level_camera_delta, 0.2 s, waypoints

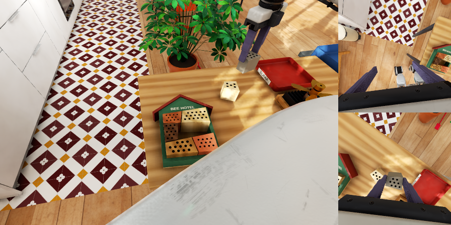R 297 359 554, 0 100 1, 82 -1 58, 57. L -350 156 160, 0 100 0, 83 0 56, 128. Base. Head -34 52. Camera 1268, 0 79 62, 100 0 0

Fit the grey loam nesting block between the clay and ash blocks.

R465499451499446500490 L500500500500500500500
